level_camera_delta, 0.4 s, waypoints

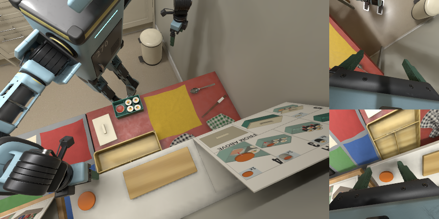R -234 555 -42, 3 99 -13, 98 0 22, 73. L 99 732 701, 0 100 -1, 45 1 89, 110. Base. Camera 964, 4 94 33, 100 -4 0

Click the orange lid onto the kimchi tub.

R506503442500493501500 L500500500 B500500500
